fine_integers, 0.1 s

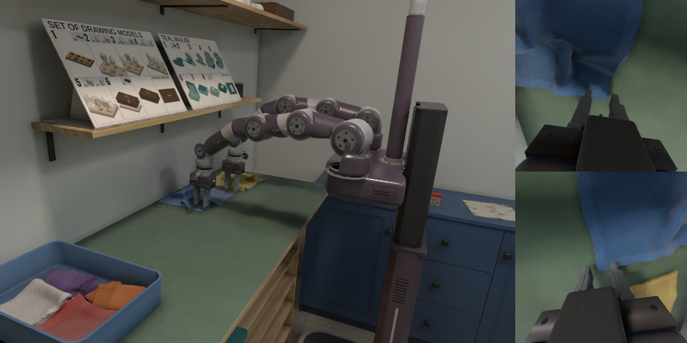R 612 -130 901, 6 1 -100, 100 2 6, 34. L 636 93 899, 8 -1 -100, -100 5 -8, 34. Base. Camera -82 1281 1463, 36 -89 -29, -92 -39 5
61187,-13003,90056,21708,22192,770,3427,63617,9296,89912,-21287,22368,-1022,3426,0,0,0

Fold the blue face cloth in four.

61197,-12946,89691,21712,22190,769,3427,63576,9303,89588,-21288,22369,-1019,3426,2,15,0
